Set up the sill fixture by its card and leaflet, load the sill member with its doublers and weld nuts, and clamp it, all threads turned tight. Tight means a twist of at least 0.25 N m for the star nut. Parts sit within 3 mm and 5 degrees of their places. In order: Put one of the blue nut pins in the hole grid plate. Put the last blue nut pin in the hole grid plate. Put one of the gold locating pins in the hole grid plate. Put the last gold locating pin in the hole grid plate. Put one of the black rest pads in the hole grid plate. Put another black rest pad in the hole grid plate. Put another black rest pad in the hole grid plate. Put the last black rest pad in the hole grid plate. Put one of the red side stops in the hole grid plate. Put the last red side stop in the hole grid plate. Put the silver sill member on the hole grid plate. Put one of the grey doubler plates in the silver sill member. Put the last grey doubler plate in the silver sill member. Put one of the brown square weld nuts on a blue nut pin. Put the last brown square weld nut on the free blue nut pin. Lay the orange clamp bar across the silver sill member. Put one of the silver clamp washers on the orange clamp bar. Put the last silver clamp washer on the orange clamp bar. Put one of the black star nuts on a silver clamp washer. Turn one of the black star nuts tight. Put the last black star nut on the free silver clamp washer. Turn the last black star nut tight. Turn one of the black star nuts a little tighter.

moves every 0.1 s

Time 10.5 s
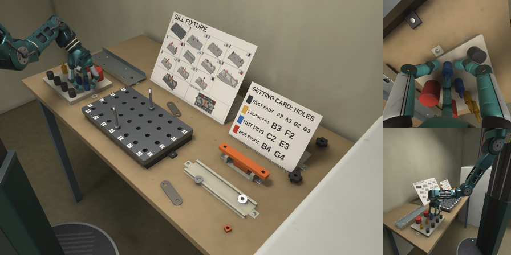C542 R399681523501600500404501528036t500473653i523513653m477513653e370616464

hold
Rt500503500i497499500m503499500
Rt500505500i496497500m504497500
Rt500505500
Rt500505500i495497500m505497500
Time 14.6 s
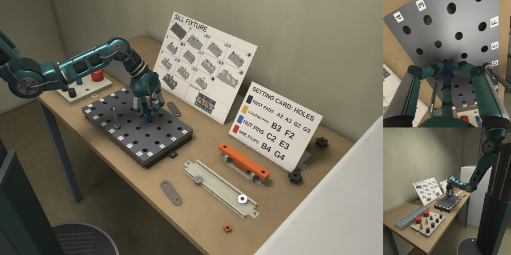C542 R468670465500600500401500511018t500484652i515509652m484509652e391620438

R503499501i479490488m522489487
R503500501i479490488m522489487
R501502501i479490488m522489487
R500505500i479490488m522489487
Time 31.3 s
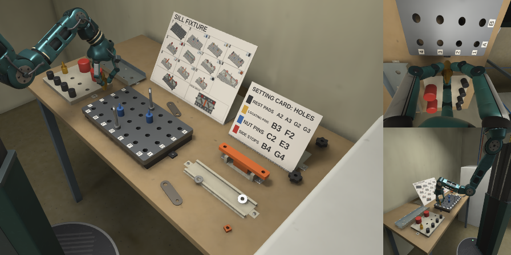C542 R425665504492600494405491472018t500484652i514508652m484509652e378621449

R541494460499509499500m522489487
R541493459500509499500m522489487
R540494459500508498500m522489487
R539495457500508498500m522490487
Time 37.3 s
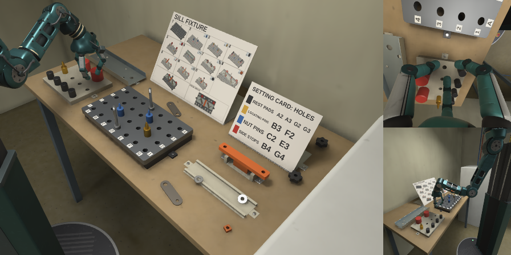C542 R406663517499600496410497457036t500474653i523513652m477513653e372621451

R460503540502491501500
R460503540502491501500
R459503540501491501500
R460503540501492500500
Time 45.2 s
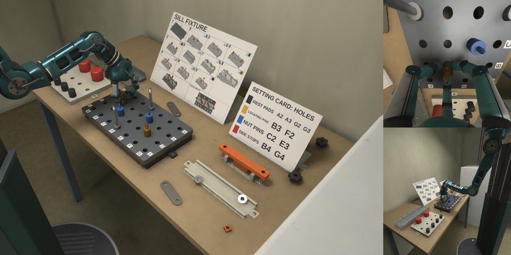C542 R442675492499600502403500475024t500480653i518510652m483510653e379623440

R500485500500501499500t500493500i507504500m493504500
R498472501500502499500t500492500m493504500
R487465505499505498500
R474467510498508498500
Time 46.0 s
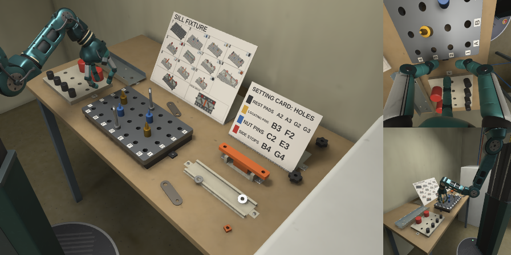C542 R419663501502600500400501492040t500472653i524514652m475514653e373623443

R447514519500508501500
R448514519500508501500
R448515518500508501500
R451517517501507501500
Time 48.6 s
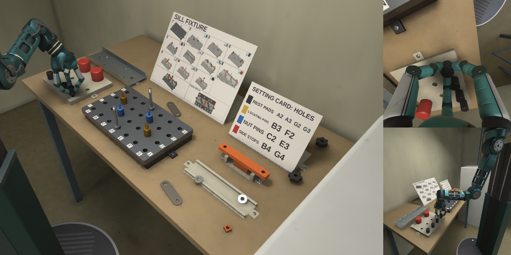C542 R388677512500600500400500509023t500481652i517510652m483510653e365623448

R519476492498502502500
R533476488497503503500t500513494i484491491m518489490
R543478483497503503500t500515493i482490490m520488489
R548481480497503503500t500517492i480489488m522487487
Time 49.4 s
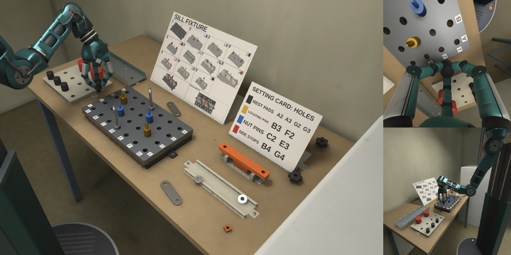C542 R422661496492599493402493518022t500482652i517510652m483510653e377621449

R547487475499504501500
R547489474500503500500
R547490473500503499500
R546491472500503499500
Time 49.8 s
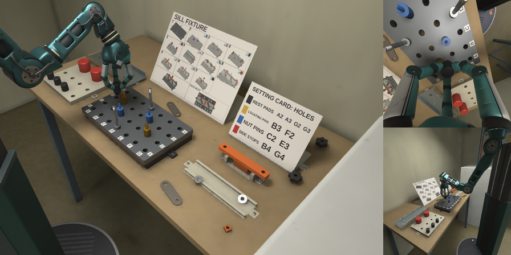C542 R442656485490599494403492523022t500482652i517510652m483510653e386619448

R546493471501503498500
R546494470502502497500
R545496469502502497500
R543498468501502497500
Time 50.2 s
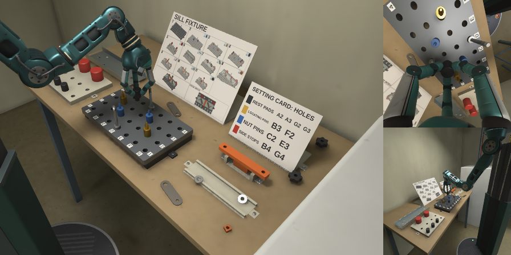C542 R461654473493600496404494526022t500482652i517510652m483510653e395617446

R542502466501501497500
R540509464501501497500
R536516463501501496500
R533523464501500496500
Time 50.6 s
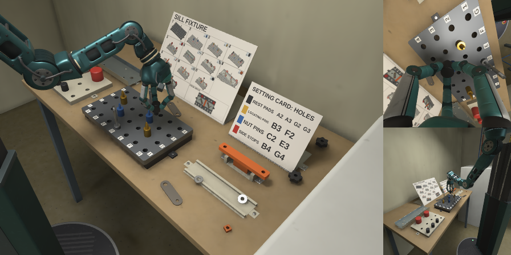C542 R478659458497600498404498527022t500482652i517510652m483510653e402615440

R529527466502500497500
R521527473
R514523483501500498500
R507514493
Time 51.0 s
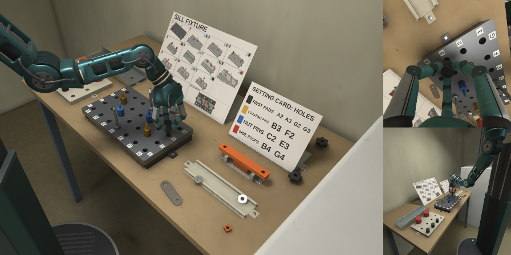C542 R486669448499600500404499527022t500482652i517510652m483510653e406614436

R501506498
hold
hold
Rm521486487
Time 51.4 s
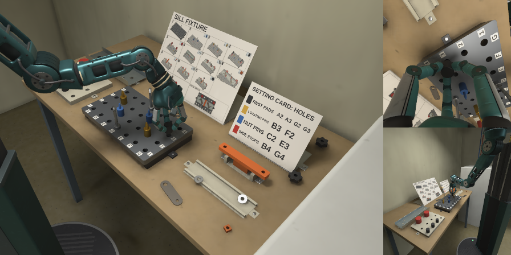C542 R486670447500600500404500527022t500482652i517510652m483510653e406614435

R500500500500499499500m521486487
R500500500501499498500m521486487
R499502500501500499500m521486487
R499504500m521486487
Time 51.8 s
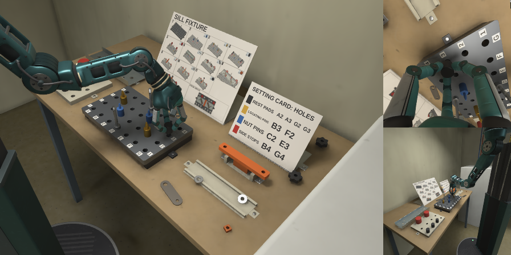C542 R486670447501600501404501527022t500482652i517510652m483510653e405615435

R500505500m521486487
R500505500m521486487
R500505500m521486487
R500505500i480489489m521486487
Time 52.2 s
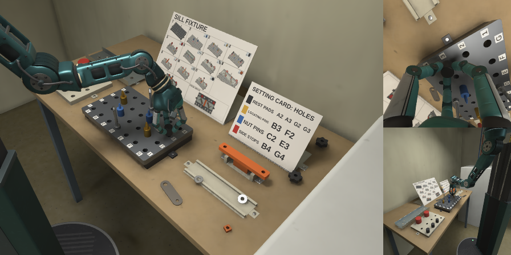C542 R486673448501600501404501527022t500482652i517510652m483510653e405615435

R500505500m521486487
R500505500m521486487
R500504500m521486487
R500504500m521486487
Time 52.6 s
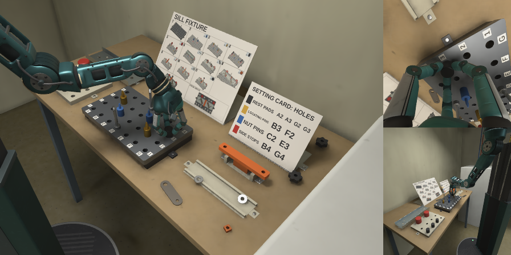C542 R486675448501600501404501527022t500482652i517510652m483510653e405614435

Rm521486487
Rm521486488
Rm521486488
Rm521486488
R499502500t500512494i485492492m516489491
Rt500504499i495497498m506496498
R500501500t500499500i501500500m499500500
R500500500t500499500
Rt500498500i501501500m499501500
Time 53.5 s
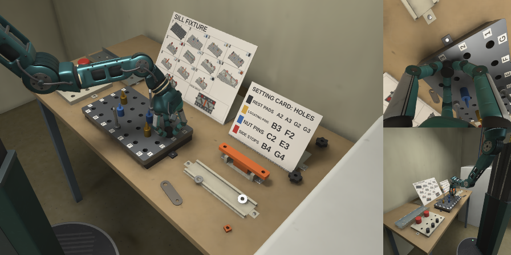C542 R486675448501600501404501527026t500480653i518511653m481511653e405614435

R500500500t500498500i502501500m498501500
R499497501t500499499
R497486503499500500500t500494499i506503499m494503499
R494475507499500501500t500494500i505503500m495503499
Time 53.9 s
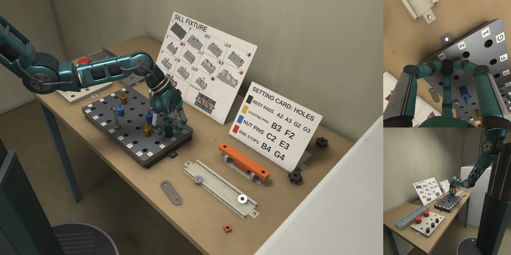C542 R486672448501600500404501527031t500477652i520512652m479512653e404615435

R484471519498499503500t500495500
R473474531497499504500
R464482536497499504500
R459488537497499505500
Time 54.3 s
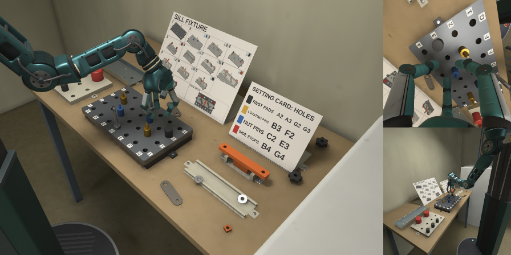C542 R478662457498600498403499526040t500472652i524514653m475514652e401616440

R456492535497499505500
R455494534498499504500
R454497534498499504500
R455498534498499503500
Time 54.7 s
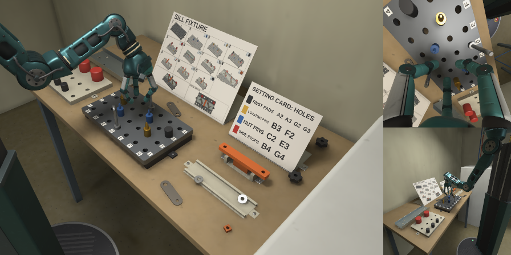C542 R457659473492599493403494524040t500472652i524514653m475514652e393618445

R455499533498499503500
R454501534499498503500
R454504533
R455505532500498501500
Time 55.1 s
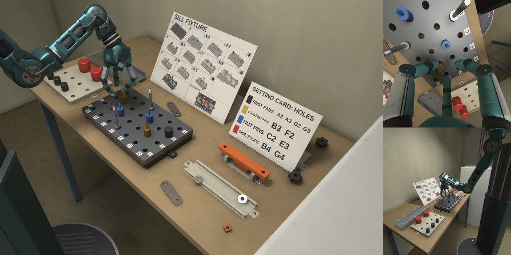C542 R438659487489599491403492522040t500472652i524514653m475514652e385619449

R454507531500498501500
R453509530500498500500
R453511529501498500500
R453511529501497499500
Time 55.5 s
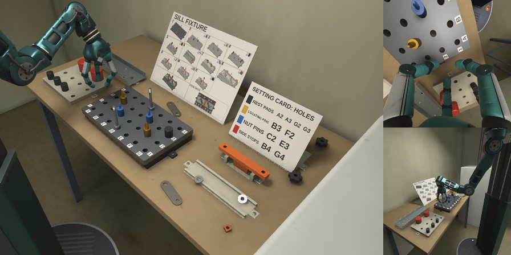C542 R419662500490599491402492519040t500472652i524514653m475514652e378620452

R452510528502497499500
R452509527503497498500
R451510526503497498500
R451510526503497497500
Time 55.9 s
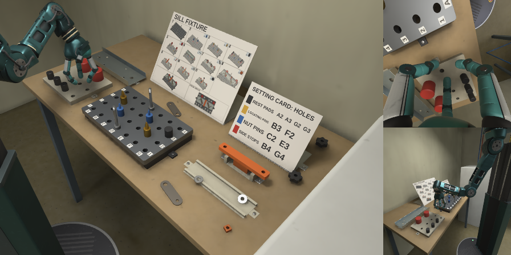C542 R401666510494600493401495515040t500472652i524514653m475514652e370620454

R451512526504497497500
R453514524505497497500
R464520519504498498500
R476526512503498498500
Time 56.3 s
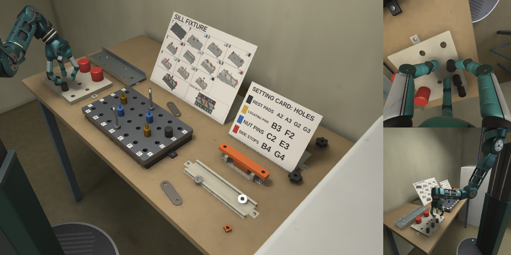C542 R380673521499600498401500511040t500472652i524514653m475514652e363619458

R489527506
R497522502
R501512500
hold
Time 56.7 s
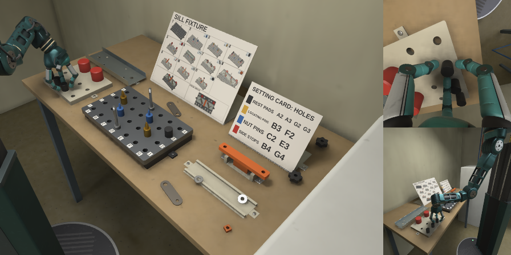C542 R377681523500600499400500510040t500472652i524514653m475514652e362618459

hold
Rt500502500i497499500m502499500
Rt500504500i496497500m504498500
R500501500
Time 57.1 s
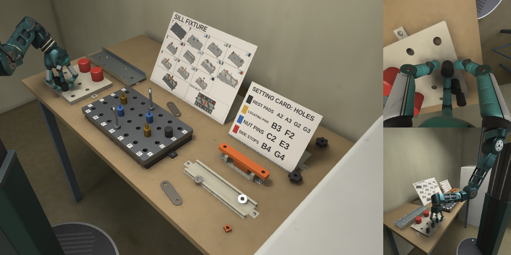C542 R377681523500600500400500510035t500475652i522513653m477513652e362619459

Rt500504500i495497500m504498500
Rt500504500i495497500m504498500
Rt500504500m504498500
Rt500504500i499500499m504498500
Rt500504500i500500499m504498500
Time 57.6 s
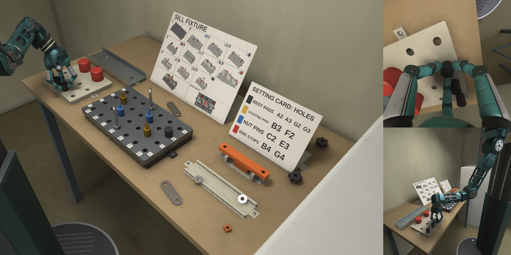C542 R377681523500600500400500510026t500480652i518511653m481511653e362619459

Rt500502499i495497498m504498498
Rt500507496i487492494m511494494
Rt500510495i483490492m515492492
hold
Ri485492493
hold
Rt500510495i485491492
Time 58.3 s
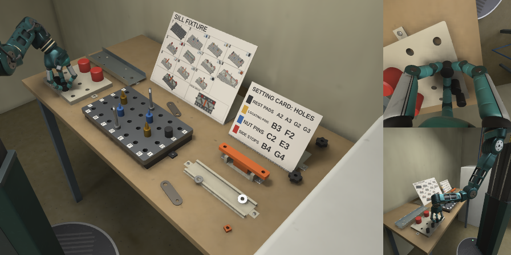C542 R377682523500600499400500510023t500481652i516509652m482510652e362619459

R500498500t500511495m515491492
R500492500i484491492
R502484499i484490491m516491491
R510478495499501501500
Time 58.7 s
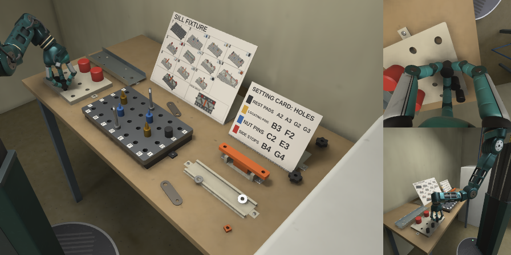C542 R378677522500600500400500510022t500481651i516509652m482510652e362619458

R520475490498502503500t500513494i482490490m517490490
R533477483496503504500t500514493i480489489m519489489
R543480478496503504500
R548484476496504503500
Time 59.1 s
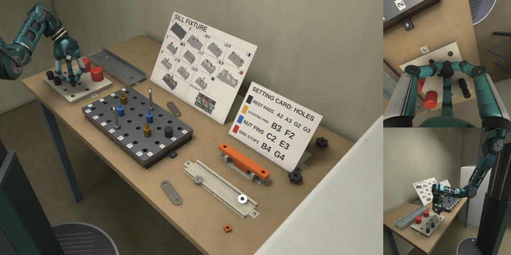C542 R392668515494600495401495514022t500481651i516509652m483510652e367620456

R549486475496505503500
R548488474496505503500
R548488473498505502500
R548490472499505501500
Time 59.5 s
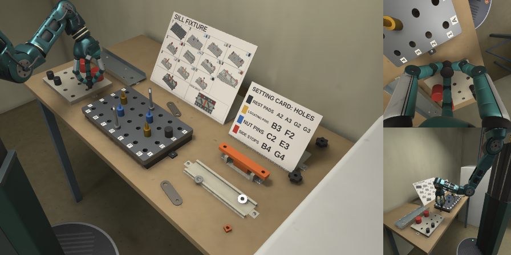C542 R412663504490599492403492522022t500481651i516509652m483510652e375620454

R548491471499506501500
R547491470499506501500
R546492469500505500500
R546493468501505499500
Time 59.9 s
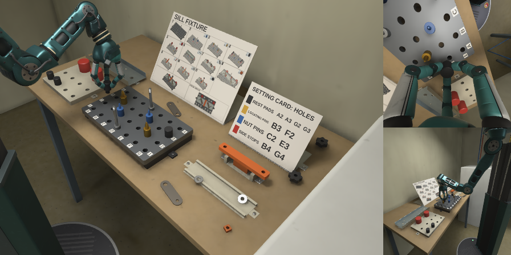C542 R432659491487599493405490529022t500481651i516509652m483510652e383619451

R545493467501505498500
R544494465502505497500
R542495464502504497500
R541496462502504497500
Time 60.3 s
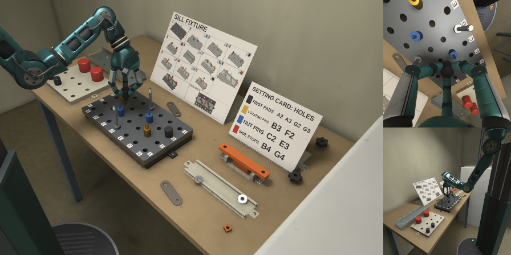C542 R451657476490599496407492535022t500481651i516509652m483510652e390619446

R540497461501504496500
R540498461501504495500
R539500461502503495500
R538504460502503495500
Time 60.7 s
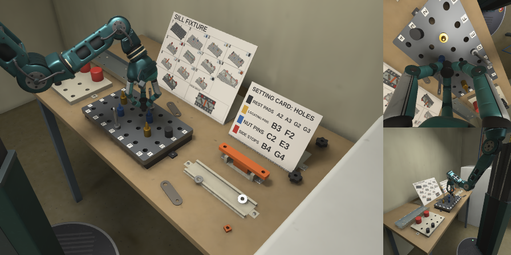C542 R467657460495600500408496540022t500481651i516509652m483510652e396618441

R535508458501503496500
R527516456500502497500
R517523458500501497500
R506527468
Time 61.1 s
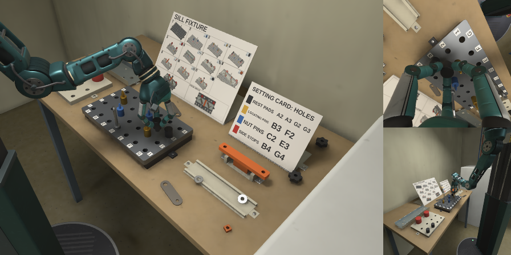C542 R478664442499600501410499543022t500481651i516509652m483510652e399617434

R499526481499501499500
R497517492
hold
R500501501500500499500
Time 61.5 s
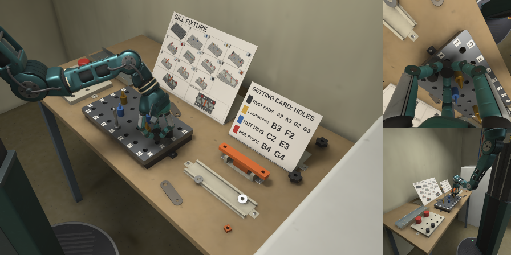C542 R477670439500600500410500543022t500481651i516509652m483510652e398618432

hold
hold
hold
R499500499
R499501499
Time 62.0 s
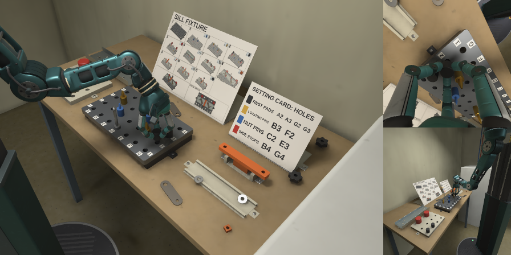C542 R477670439500600500410500543022t500481651i516509652m483510652e397619432

R499503499
R500505500
R500505500
R500505500
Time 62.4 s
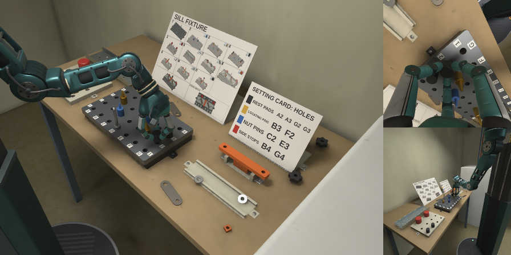C542 R477672439500600500410500543022t500481651i516509652m483510652e397619432

R500505500
R500505500
R500505500
R500505500
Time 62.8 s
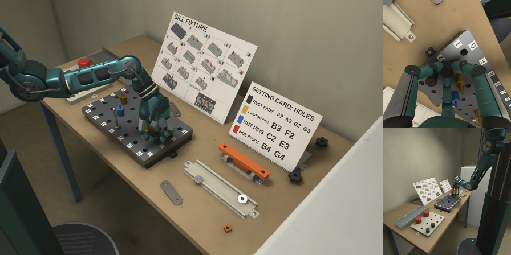C542 R477673439500600500410500543022t500481651i516509652m483510652e397619432

R500505500
R500504500
R500503500
hold
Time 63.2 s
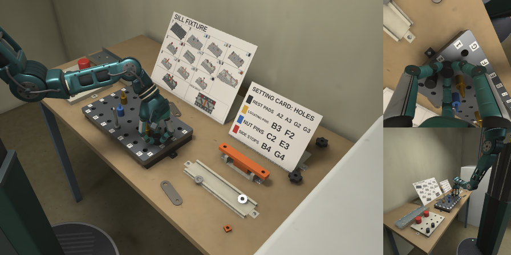C542 R477675439500600500410500543022t500481651i516509652m483510652e397619432

hold
Rt500507497i490494495m510494495
R500501500t500499500i499500500m501500500
Ri501500500m499500500
R500498500
R499485499500500501500t500500499
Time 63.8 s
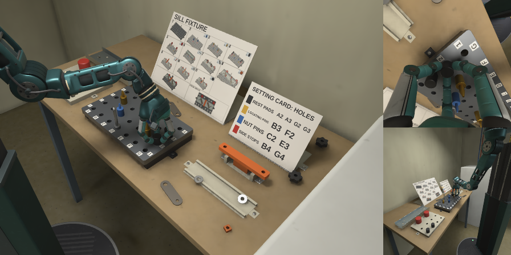C542 R477674439500600500410500543026t500479652i518510653m481511652e397619432

R498471501499500502500t500499500i501500500m499500500
R490463511498499504500t500493500i507504499m495503499
R480465524498499506500t500493501i507504500m495503500
R471477537497498507500
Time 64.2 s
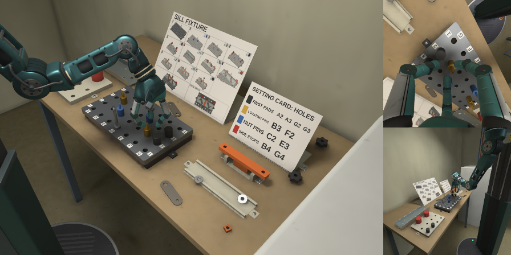C542 R473661443495600498410497542035t500474652i522513652m478513652e398618434

R466490544497498506500
R463499547497498506500
R463502546498498505500
R462502544498497504500
